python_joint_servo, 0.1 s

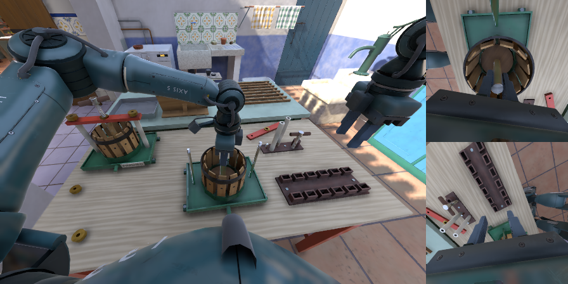R joints 130 58 -118 104 -69 93 -49, 431 -302 270, 0 -1 -100, -100 1 0, 44. L joints 108 16 -108 100 -74 75 -11, 412 12 158, -1 0 -100, 100 0 -1, 20. Torso joints 335. Base. Head 7 43. Camera 112 10 509, 73 9 -68, 12 -99 0
right.servo_j([2.268, 1.011, -2.056, 1.809, -1.209, 1.621, -0.847])
right.gripper.move(0.044)
left.servo_j([1.889, 0.272, -1.886, 1.741, -1.288, 1.310, -0.191])
left.gripper.move(0.020)
torso.move(0.335)
base.move(0.000, 0.000, 0.000)
head.move(0.123, 0.749)

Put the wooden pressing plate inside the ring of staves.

right.servo_j([2.268, 1.011, -2.056, 1.810, -1.209, 1.621, -0.847])
left.servo_j([1.882, 0.272, -1.891, 1.743, -1.295, 1.304, -0.189])
left.gripper.move(0.000)
